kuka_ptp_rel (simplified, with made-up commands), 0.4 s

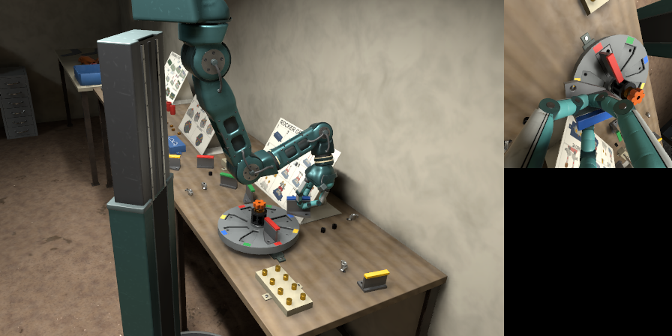R joints -37 14 99 -24 -110 -132, 349 187 162, -38 -4 -92, -85 41 33, 2, tips 0 -6 151, 5 3 151, -13 8 152. Torso joints 816. Base. Camera 414 -1087 878, -17 89 -42, 98 20 3

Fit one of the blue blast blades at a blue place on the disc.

PTP_REL {A1 -16.40, A2 1.47, A3 -4.59, A4 1.54, A5 4.71, A6 -9.03}
GRIP(22.6)
